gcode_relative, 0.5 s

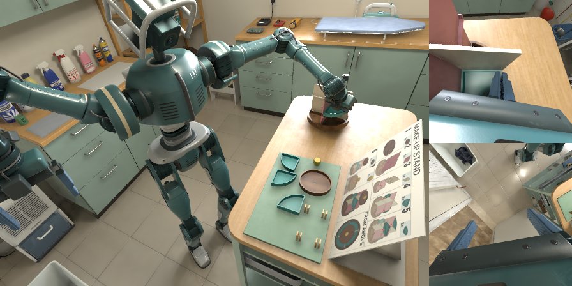R 321 -467 1273, 0 0 -100, 0 100 0, 110. L 381 642 958, 5 58 -81, 100 -2 5, 3. Base. Camera 822 -325 1667, -65 39 -65, 61 78 -14

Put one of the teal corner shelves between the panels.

T2 G91 G1 X0.0 Y0.6 Z-6.1 A0.0 B-0.4 C0.0 S0.0
